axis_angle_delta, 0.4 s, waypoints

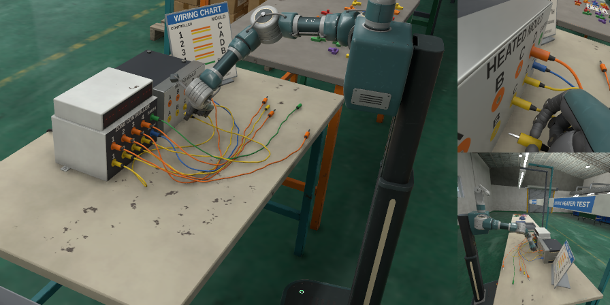R 621 -156 895, 38 -12 -92, -22 -97 4, 1, tips 18 34 106, 20 56 109, 7 45 63, -10 43 56, -22 42 51. Base. Camera 107 1688 1948, 16 -83 -53, -97 -24 7

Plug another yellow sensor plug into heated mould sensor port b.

position: 1.4 0.0 -0.2; rotation: 0.38 0.91 -0.18 2.7; gripper: 0.0; thumb: 0.1 0.6 -0.3; index: 0.1 -0.7 -0.4; middle: 0.0 0.0 0.0; ring: 0.0 0.0 0.0; little: 0.0 0.0 0.0
base: 0.0 0.0 0.0
